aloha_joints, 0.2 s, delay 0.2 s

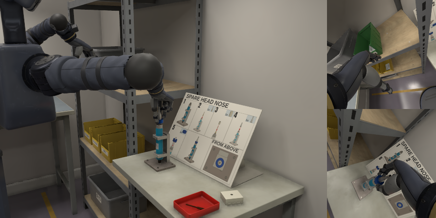R joints 115 77 -120 127 69 -50 38, 469 -274 201, 0 1 -100, 94 35 0, 25, tips 14 26 124, 24 66 126, 6 66 125, -10 42 56, -22 42 51. L joints 115 45 -75 135 88 -101 88, 385 125 389, 0 0 -100, -100 0 0, 96, tips 15 12 123, 21 -106 124, 4 -106 125, -13 -107 122, -28 -104 102. Torso joints 672. Base. Camera -326 -1102 532, 68 69 -25, 71 -71 -1
[2.002, 0.786, -1.303, 2.349, 1.545, -1.759, 1.542, 1.00, 0.015, 0.012, 0.123, 0.021, -0.106, 0.124, 0.004, -0.106, 0.125, -0.013, -0.107, 0.122, -0.028, -0.104, 0.102, 1.999, 1.339, -2.102, 2.215, 1.202, -0.866, 0.657, 0.26, 0.014, 0.026, 0.124, 0.024, 0.066, 0.126, 0.006, 0.066, 0.125, -0.010, 0.042, 0.056, -0.022, 0.042, 0.051, 0.672, 0.000, 0.000, 0.000]

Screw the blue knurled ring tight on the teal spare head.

[2.001, 0.788, -1.303, 2.350, 1.544, -1.758, 1.541, 1.00, 0.015, 0.012, 0.123, 0.021, -0.106, 0.124, 0.004, -0.106, 0.125, -0.013, -0.107, 0.122, -0.028, -0.104, 0.102, 1.913, 1.126, -2.021, 2.303, 0.928, -1.389, 1.662, 0.11, 0.018, 0.039, 0.121, 0.023, 0.059, 0.124, 0.006, 0.061, 0.123, -0.011, 0.043, 0.056, -0.021, 0.041, 0.052, 0.672, 0.000, 0.000, 0.000]
